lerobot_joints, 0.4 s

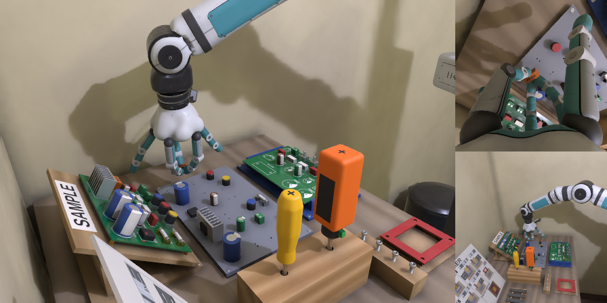R joints 2 65 53 -9 63 -99, 769 -61 54, -2 -14 -99, -19 97 -13, 10, tips 0 -13 145, 96 -31 143, 7 11 146, -8 11 145, -96 -31 142. Torso joints 714. Base. Camera 790 605 420, -16 -88 -45, -98 19 -3
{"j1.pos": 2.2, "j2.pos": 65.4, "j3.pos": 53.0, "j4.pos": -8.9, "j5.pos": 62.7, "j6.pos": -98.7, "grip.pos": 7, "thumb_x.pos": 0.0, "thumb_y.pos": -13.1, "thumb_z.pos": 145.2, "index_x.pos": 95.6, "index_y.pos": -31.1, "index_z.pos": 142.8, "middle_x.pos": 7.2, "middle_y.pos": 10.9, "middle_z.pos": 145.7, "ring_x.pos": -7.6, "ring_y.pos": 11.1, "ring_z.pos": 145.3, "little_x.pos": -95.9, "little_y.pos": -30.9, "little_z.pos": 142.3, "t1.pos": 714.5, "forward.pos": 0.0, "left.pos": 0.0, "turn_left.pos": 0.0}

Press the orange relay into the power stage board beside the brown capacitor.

{"j1.pos": 6.8, "j2.pos": 50.2, "j3.pos": 81.2, "j4.pos": -5.0, "j5.pos": 53.6, "j6.pos": -62.2, "grip.pos": 0, "thumb_x.pos": 0.0, "thumb_y.pos": -1.3, "thumb_z.pos": 137.5, "index_x.pos": 100.7, "index_y.pos": -33.1, "index_z.pos": 139.1, "middle_x.pos": 0.3, "middle_y.pos": 0.3, "middle_z.pos": 138.9, "ring_x.pos": -1.1, "ring_y.pos": 1.4, "ring_z.pos": 138.4, "little_x.pos": -94.0, "little_y.pos": -30.2, "little_z.pos": 143.5, "t1.pos": 714.4, "forward.pos": -0.2, "left.pos": 0.1, "turn_left.pos": 0.0}
